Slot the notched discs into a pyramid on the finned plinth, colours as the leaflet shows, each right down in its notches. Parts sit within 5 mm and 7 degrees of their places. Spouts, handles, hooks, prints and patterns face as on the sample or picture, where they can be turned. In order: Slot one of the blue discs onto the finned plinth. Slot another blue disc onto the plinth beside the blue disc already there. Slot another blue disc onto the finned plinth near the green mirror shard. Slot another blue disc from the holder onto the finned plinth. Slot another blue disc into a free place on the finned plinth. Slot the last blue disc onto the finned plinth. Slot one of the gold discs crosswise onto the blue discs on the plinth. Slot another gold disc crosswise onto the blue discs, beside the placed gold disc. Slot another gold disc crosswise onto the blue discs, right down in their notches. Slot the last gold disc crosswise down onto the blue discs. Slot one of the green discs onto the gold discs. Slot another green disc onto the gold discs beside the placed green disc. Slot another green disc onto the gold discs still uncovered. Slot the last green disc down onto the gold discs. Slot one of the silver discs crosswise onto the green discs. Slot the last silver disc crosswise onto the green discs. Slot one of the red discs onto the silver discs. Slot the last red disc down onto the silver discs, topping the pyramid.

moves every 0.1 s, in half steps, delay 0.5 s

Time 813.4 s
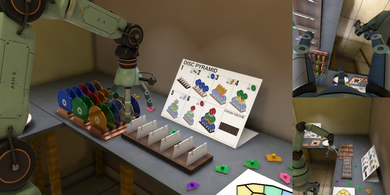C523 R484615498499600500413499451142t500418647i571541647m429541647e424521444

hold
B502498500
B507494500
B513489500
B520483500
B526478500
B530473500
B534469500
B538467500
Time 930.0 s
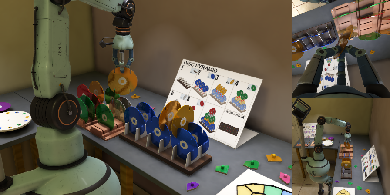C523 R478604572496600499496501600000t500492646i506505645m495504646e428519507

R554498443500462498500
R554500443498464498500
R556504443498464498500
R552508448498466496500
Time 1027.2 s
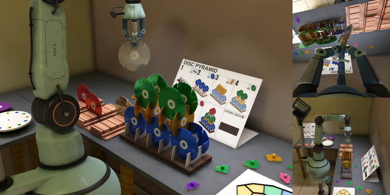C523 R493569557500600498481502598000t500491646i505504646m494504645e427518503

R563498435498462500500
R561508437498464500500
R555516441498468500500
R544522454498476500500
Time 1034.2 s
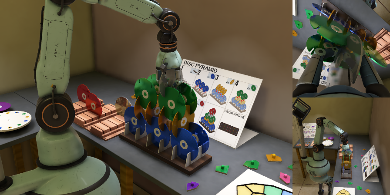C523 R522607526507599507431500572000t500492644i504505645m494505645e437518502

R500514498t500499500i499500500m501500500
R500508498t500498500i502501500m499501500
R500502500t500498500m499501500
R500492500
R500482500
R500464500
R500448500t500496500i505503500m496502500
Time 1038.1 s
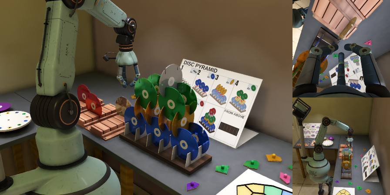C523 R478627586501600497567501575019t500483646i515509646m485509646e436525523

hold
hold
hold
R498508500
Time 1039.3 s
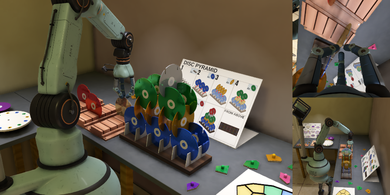C523 R476641589501600497573502569011t500487646i512507647m488507647e438528530

R500502500t500505498i495497497m505497497
Rt500515493i486491489m516490490
Rt500522488i478486481m525486482
Rt500523486i475484478m526484479
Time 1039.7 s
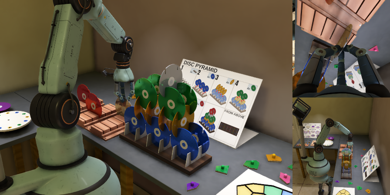C523 R476644589501600497573502569004t500489647i508505647m491505647e439529531

Ri476485479
R500498500
R500490500
R500480500
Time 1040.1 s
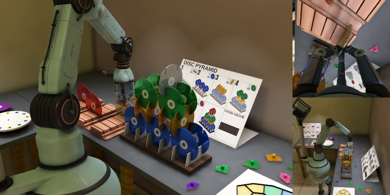C523 R476644589501600497573502569000t500491646i505504646m494504645e439529531

R500464500
R500448500
R500430498500496500500
R502418496500488500500
R505416494500478500500
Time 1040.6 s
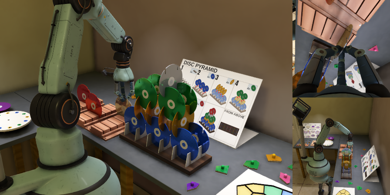C523 R475642589501600497573502569000t500492646i505504646m494504645e438529530

R507422489498468500500
R511424485498462500500
R514426481498460502500
R516428477498462502500
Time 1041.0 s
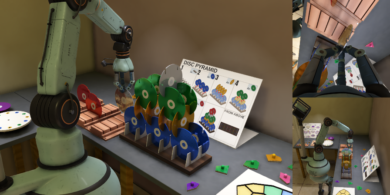C523 R476627588501600498570501572000t500492646i505504646m494504645e435525524

R520432472498462500500
R523434468498462500500
R525436464498462500500
R527440462498462500500
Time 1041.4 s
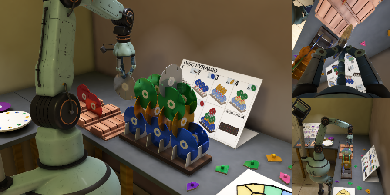C523 R478610585501600498548502588000t500492646i505504646m494504645e432522517

R529442460498460500500
R532444455498460500500
R532448453498462500500
R534452451498462500500
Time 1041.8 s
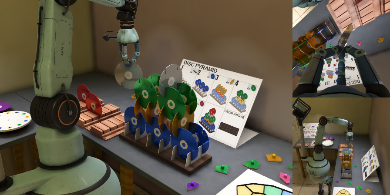C523 R483594577501600498517502598000t500492646i505504646m494504645e430520511

R536454451498462500500
R538456449498462500500
R538460447498460500500
R539466443498460500500
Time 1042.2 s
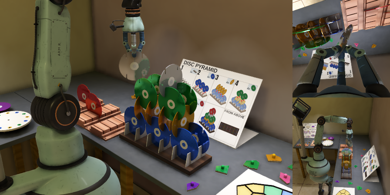C523 R489583569502600498491502600000t500492646i505504646m494504645e429519507

R541468442498462500500
R541474440498462500500
R541482442498462500500
R536494449498470500500
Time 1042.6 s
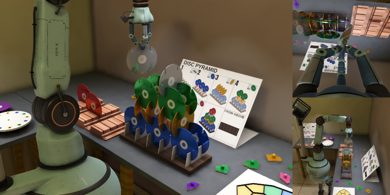C523 R498574558502600498462502593000t500492646i505504646m494504645e429518504

R527506460498480500500
R516516479
R505522492
R502520498
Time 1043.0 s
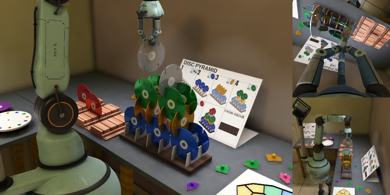C523 R507568545502600499437502578000t500492646i505504646m494504645e431518503

R500510500
R500504502
hold
hold
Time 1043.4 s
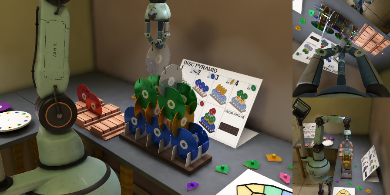C523 R511571539502600498431502572000t500492646i505504646m494504645e432518503

R500500500
hold
hold
R498508498502500498500
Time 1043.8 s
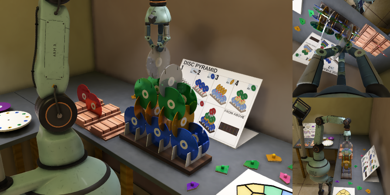C523 R511572539502600498431503572000t500492646i505504646m494504645e432518503

R496518496504500498500
R496524496
R498526498502502498500
R500526500
R498522500500500500500t500517490i481488485m519488486
R498514500t500506497i493496496m507496496
R500514500t500499500i501500500m499500500
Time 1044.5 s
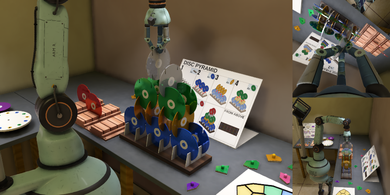C523 R510575539503600500431502572000t500492646i505504646m494504645e430518502

R502518500t500497500i502501500m499501500
R502520500500500502500
R500530500
R500544498500500502500
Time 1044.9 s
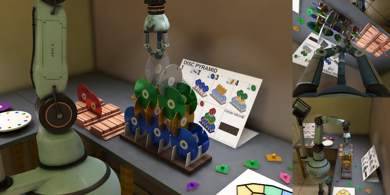C523 R510579539504600500431503573000t500492646i505504645m494504645e429518502

R500556500500500502500
R502562500498500504500t500501500
R500554500
R500540502t500499500i498497501m502497501
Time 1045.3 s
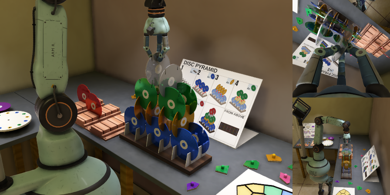C523 R510583539503600500431502573004t500489646i507506646m493506646e430518502

R498522500
R500510500i497497501
R500506500t500504498i495497497m504497497
R500504500500500502500t500513494i485491489m514492490
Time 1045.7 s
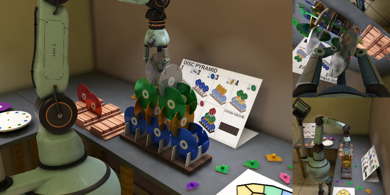C523 R510595538501600500431501573004t500488646i507506646m493506646e432518503

Rt500520489i476486480m523487481
Rt500522487i474485477m526486478
Ri475486478m525486479
hold
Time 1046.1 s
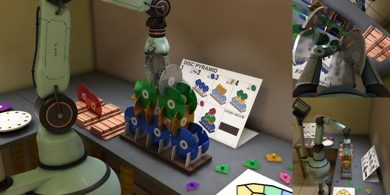C523 R510599539501600500431501573003t500487647i507504648m493504647e433518503

Ri475486479
R500506500504498502500
R500510498506498503500
R500516498506498505500
R500520498506498505500
R500522498504498504500
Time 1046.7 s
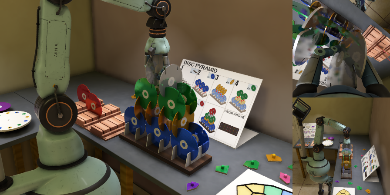C523 R510599539500600500431500573000t500490646i505503646m494502645e433518504

R500522500
R498520500
hold
R498518498
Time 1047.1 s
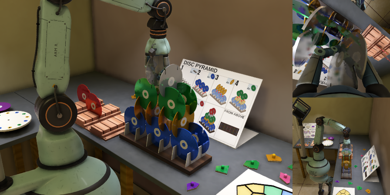C523 R511599538499600503430497572000t500490646i505502646m494502645e434518503

hold
R498518498500500504500
hold
R496522500502498506500
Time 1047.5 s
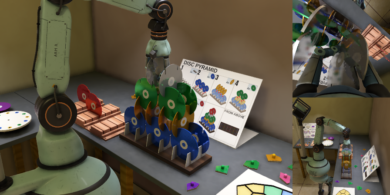C523 R511600538499600504430496571000t500490645i505503646m494502645e434518503

R496526500504498506500
R496528498502500506500
R496524498502500506500
R496524500
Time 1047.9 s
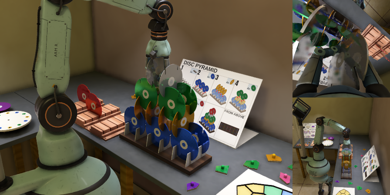C523 R511601538498600505430495571000t500490645i505503646m494503645e434518503

hold
hold
R496522500498498504500
R496524500498496504500
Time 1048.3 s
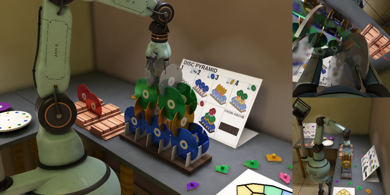C523 R510602539496600508429492570000t500490645i504503646m494502645e435518504

R494528500500496502500
R494532500500496504500
R494536500
R496538500
hold
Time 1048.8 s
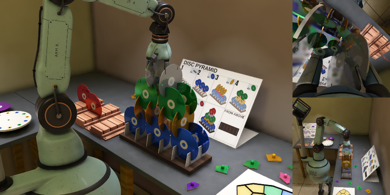C523 R511603539495600508428491569000t500490645i504503646m494502645e435518504

R494530500
hold
hold
R494524500
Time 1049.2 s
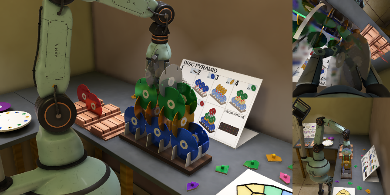C523 R510604539496600508427491568000t500490645i504503645m494502645e435518504

R494520500
R496516500
R496514500
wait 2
R496520500
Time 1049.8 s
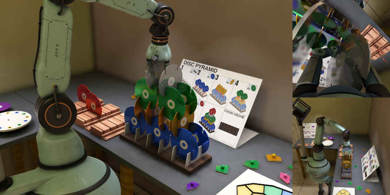C523 R510604539496600508427491568000t500490646i504503645m494502645e435518504

R496526498498502504500
R496532498
R498536500498504504500
R498536498
R498536498
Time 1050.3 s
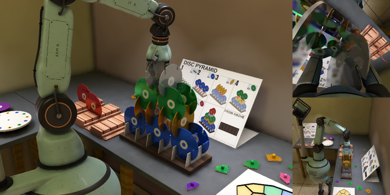C523 R510604539495600508427491568000t500490645i504503645m494502645e436519504

R496534498
R496534498
hold
hold
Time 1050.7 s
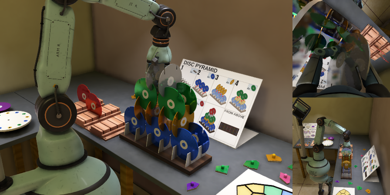C523 R511606539493600507429490569000t500490645i503503645m494502645e437519505

R498524498t500510495i487492491m514493491
R498514498t500501500i501500500m501500500
R498508498t500498500i502501500m498501500
R500500498t500497500i503501500m498501500
R500492500500502498500i503501499
R500482500498502496500
R500460500496504494500t500502499m498499499
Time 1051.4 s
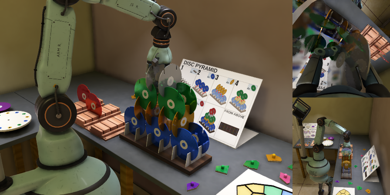C523 R511607539493600507429490569000t500490646i504504646m493503646e438519505

R500440502494506495500i500499499m500499499
R500424502493508493500t500503500i499499500
R500416502493508493500t500498501i502499500m500501500
R500420502496504494500t500504498i494495496m508496496
